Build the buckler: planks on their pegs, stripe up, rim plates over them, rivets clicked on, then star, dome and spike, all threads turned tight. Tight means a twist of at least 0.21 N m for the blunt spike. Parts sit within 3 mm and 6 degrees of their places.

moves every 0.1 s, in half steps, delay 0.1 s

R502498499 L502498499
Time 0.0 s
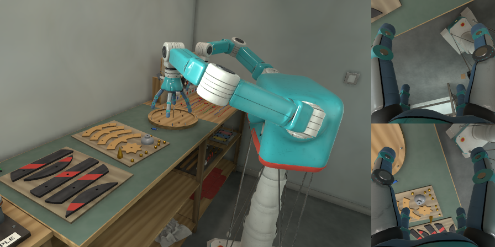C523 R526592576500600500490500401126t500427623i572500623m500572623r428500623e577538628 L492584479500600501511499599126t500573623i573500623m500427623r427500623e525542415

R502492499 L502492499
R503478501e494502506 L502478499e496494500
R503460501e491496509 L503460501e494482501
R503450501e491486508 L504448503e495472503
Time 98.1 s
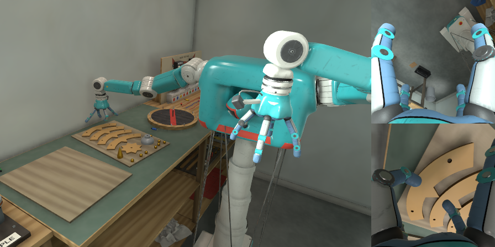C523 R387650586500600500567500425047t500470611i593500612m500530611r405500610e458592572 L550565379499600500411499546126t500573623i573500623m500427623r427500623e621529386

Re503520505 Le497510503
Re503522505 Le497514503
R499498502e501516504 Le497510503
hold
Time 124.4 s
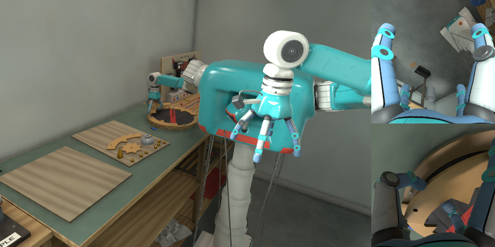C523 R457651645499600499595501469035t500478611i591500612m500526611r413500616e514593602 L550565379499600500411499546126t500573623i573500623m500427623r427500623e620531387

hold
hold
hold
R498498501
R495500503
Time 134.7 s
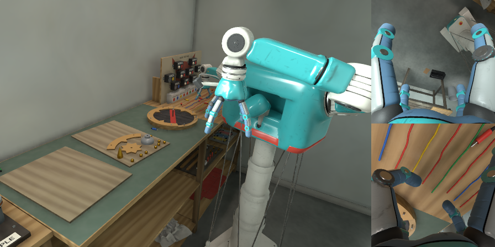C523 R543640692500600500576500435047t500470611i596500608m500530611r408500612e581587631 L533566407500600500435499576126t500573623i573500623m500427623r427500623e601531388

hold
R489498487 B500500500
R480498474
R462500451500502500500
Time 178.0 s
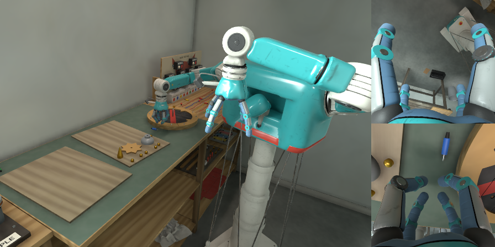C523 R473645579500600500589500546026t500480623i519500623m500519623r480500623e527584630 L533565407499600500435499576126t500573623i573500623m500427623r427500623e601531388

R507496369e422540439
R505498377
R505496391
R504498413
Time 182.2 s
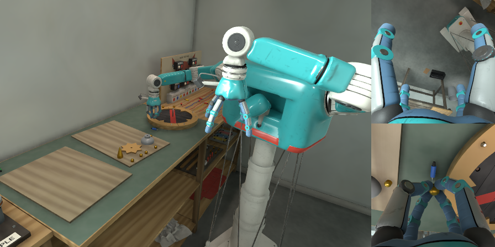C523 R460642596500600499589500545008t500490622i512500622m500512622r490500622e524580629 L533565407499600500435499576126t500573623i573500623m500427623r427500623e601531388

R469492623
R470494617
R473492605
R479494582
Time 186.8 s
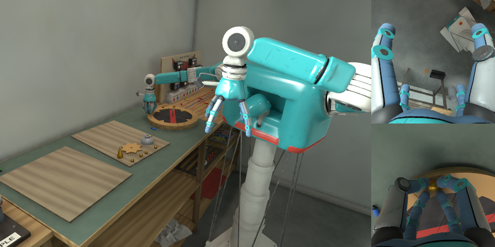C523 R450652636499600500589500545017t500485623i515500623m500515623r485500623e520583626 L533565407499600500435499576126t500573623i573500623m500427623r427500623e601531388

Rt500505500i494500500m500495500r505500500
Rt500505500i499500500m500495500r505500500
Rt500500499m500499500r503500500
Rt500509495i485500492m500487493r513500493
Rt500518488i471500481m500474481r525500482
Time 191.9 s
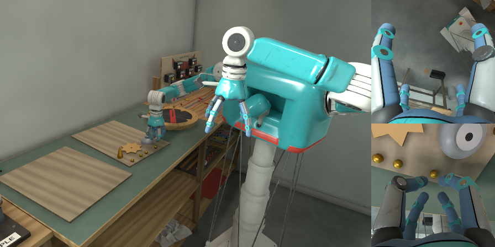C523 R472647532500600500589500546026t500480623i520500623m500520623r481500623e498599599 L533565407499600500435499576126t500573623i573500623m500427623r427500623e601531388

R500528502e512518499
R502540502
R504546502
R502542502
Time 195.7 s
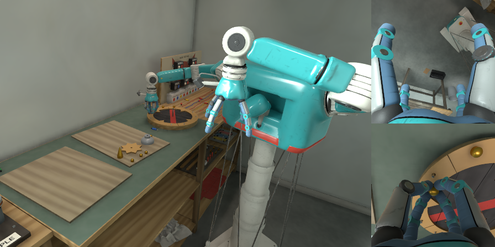C523 R455645616500600499589500546009t500490622i511500622m500512622r489500622e525578630 L533565407499600500435499576126t500573623i573500623m500427623r427500623e601531388

hold
R500506502
R500516502
R498526500e495520492
R498528500e495522492
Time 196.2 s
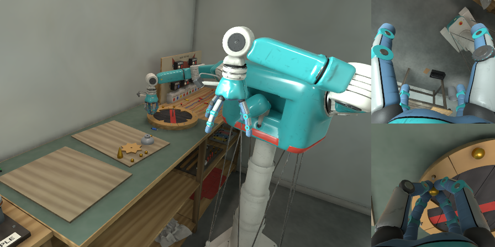C523 R455647616500600500589500546009t500490622i511500622m500512622r489500622e525579630 L533565407499600500435499576126t500573623i573500623m500427623r427500623e601531388

R500524500e497518494
R500516502
R500512502i472499480m501473480
R500510500
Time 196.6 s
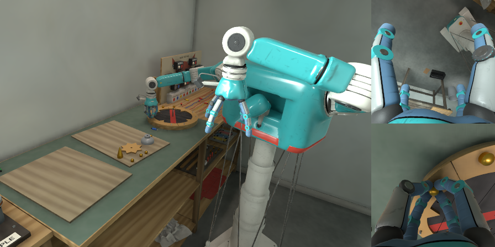C523 R454652616500600500589500546008t500490622i511500622m500512622r489500622e524582629 L533565407499600500435499576126t500573623i573500623m500427623r427500623e601531388

hold
hold
hold
Rt500515490i478499486m501479486r522499486
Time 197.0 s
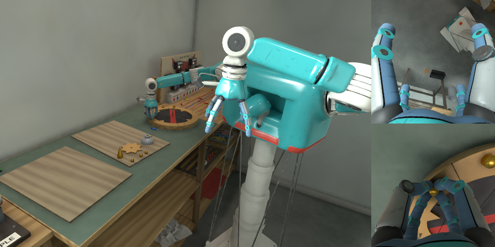C523 R454654616500600500589500546008t500490622i511500622m500512622r489500622e524583628 L533565407499600500435499576126t500573623i573500623m500427623r427500623e601531388

Rt500505497i492500496m500492496r508500496
Rt500499500i501500500m500501500r499500500
Rt500498500i502500500m500502500r498500500
Rt500497500i503500500m500503500r497500500
Rt500497500i503500500m500503500r497500500
Rr497500500
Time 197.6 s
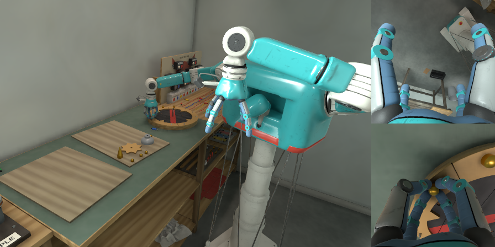C523 R454654616500600500589500546015t500487622i514500622m500515622r487500622e524583628 L533565407499600500435499576126t500573623i573500623m500427623r427500623e601531388

Ri502500500m500501500r497500500
Rr498500500
Rr499500500
hold
R502494502
R502490502
R502486500502500500500t500498500r499500500
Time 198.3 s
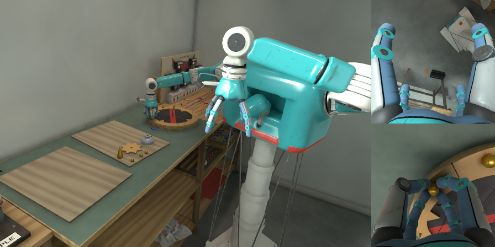C523 R454654616500600500589500546018t500485623i516500622m500516622r484500622e524583628 L533565407499600500435499576126t500573623i573500623m500427623r427500623e601531388

R502486500i501500500m500501500
Rt500497501i502500501m500501501r498500501
hold
Rm500501501
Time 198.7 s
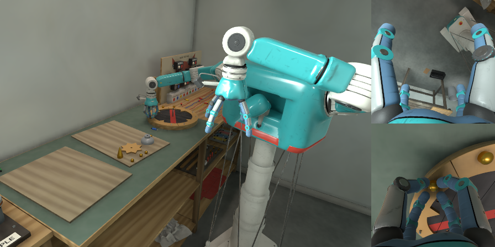C523 R455652616500600501589500546020t500483623i517500622m500517622r483500622e524582629 L533565407499600500435499576126t500573623i573500623m500427623r427500623e601531388

hold
Rt500505500i496500500m500496500r504500500
Rt500506500i495500500m500495500r505500500
Rt500506500i495500500m500495500
Rt500506500i494500500m500494500r505500500
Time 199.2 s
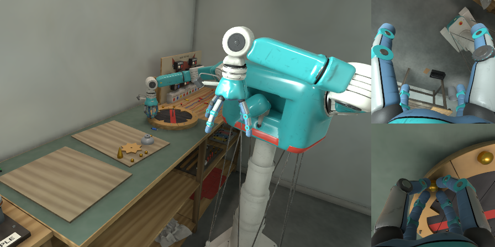C523 R455652616500600501589500546015t500487624i515500623m500515623r485500623e524582629 L533565407499600500435499576126t500573623i573500623m500427623r427500623e601531388

Rt500501500i494500500m500494500r505500500
Rt500500499i496500500m500494500r505500500
Ri500500499m500499499r506500500
R502498500t500509496i490500494m500490494r508500495
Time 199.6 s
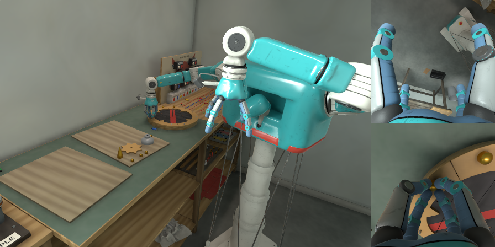C523 R455651616500600501589500546011t500487624i512500625m500511625r489500624e524582629 L533565407499600500435499576126t500573623i573500623m500427623r427500623e601531388

Rt500519490i475500484m500476484r522500485
Rt500520488i471500480m500473480r525500480
Rt500511493i479500487m500481487r517500488
R500504502t500507496i486500492m500487492r511500493
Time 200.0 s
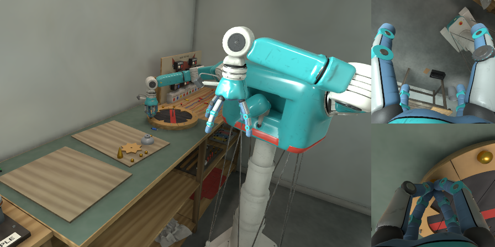C523 R455651616500600501589500546002t500493622i510500623m500509623r492500622e524582629 L533565407499600500435499576126t500573623i573500623m500427623r427500623e601531388

R500508502t500504498i491500496m500492496r506500497
R500514502
R502518502
R502520502
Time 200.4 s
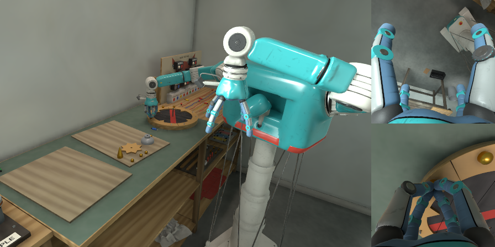C523 R455652616500600501589500546003t500492622i510500623m500509623r492500622e524582629 L533565407499600500435499576126t500573623i573500623m500427623r427500623e601531388

R502526502
R500530502
R500534502498500498500
R502540502
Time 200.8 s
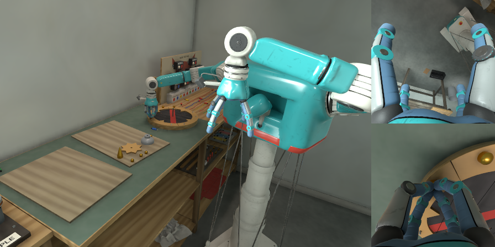C523 R455652616499600501589500546003t500493622i510500623m500509622r492500622e524582628 L534565407499600500435499576126t500573623i573500623m500427623r427500623e601531388

R494504503500500500500
hold
hold
hold
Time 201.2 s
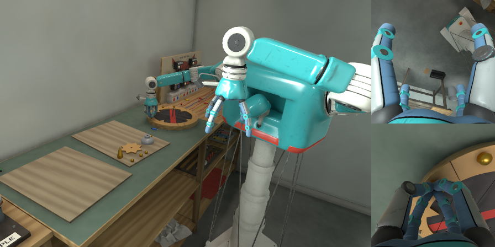C523 R454651616500600501589500546003t500493622i509500623m500509623r491500622e524581629 L533566407499600500435499576126t500573623i573500623m500427623r427500623e601531388

hold
hold
R496492500498500500500
R498478496t500501499i495500497m500494497r504500497
R498466478498502500500t500494500i503500499m500502499r497500499
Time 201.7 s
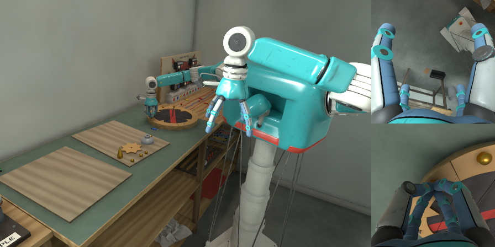C523 R454651616500600501589500546002t500493622i508500623m500509623r492500622e524581629 L533565407499600500435499576126t500573623i573500623m500427623r427500623e601531388

R504462455t500489502i510500501m500511501r489500501
R506474429498504500500t500488501i511500501m500512501r489500501
R508490409t500492501
R508498389500506500500r495500501e474516482
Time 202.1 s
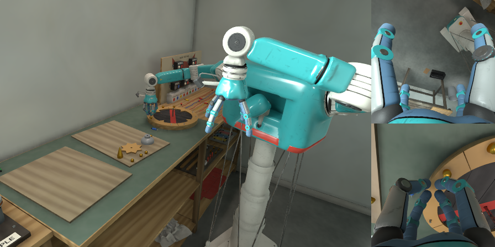C523 R455645607500600500590500544017t500484623i514500623m500514622r485500622e522579629 L533565407499600500435499576126t500573623i573500623m500427623r427500623e601531388

R509498375500508500500e462520473
R511498371500508500500e453526464
R509498371500506500500
R509498371498506500500
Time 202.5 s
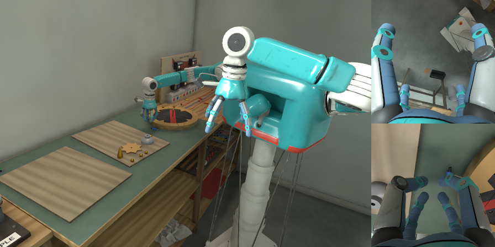C523 R456645581500600500592500540025t500481623i519500623m500520623r481500623e515582623 L533565407499600500435499576126t500573623i573500623m500427623r427500623e601531388

R509496371498508500500
R511496373498508500500
R511498371498508500500
R509498373500508500500e452552410
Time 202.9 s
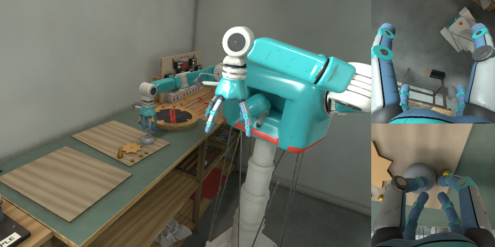C523 R458644553500600500593500536026t500481623i519500623m500520623r481500623e502589611 L533565407499600500435499576126t500573623i573500623m500427623r427500623e601531388

R507496379500506500500e458548405
R507496397498506500500
R505498421
R504506449500502500500
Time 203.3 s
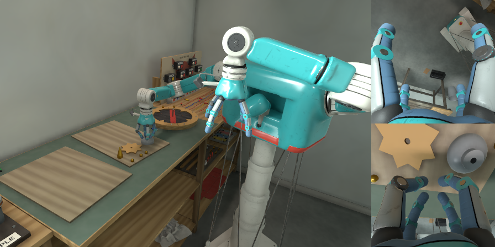C523 R460644527500600500595500531026t500481623i519500623m500520623r481500623e493599592 L533566407499600500435499576126t500573623i573500623m500427623r427500623e601531388

R504512476500502500500
R503510492
hold
hold
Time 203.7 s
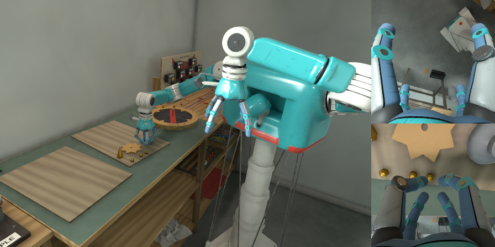C523 R460646519500600500596500530026t500481623i519500623m500520623r481500623e491601585 L533565407499600500435499576126t500573623i573500623m500427623r427500623e601531388

hold
R500502500500504500500
R502508500500510500500
R504514498500518500500
R504520496500526500500
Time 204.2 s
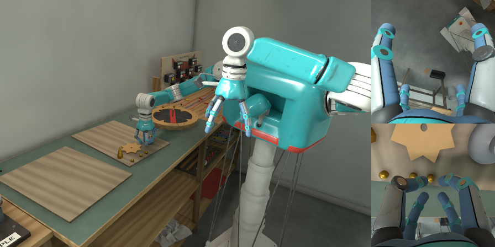C523 R460648519500600500596500526026t500481623i519500623m500520623r481500623e492602585 L533565407499600500435499576126t500573623i573500623m500427623r427500623e601531388

R505524493500530500500
R505526493500528500500
R504524496500526502500
R504522496500522502500
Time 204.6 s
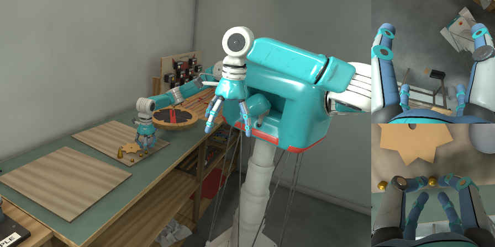C523 R461653518500600500600500506026t500481623i519500623m500520623r481500623e493606583 L533565407499600500435499576126t500573623i573500623m500427623r427500623e601531388

R502524498500514500500
R502524500
R502514500
hold
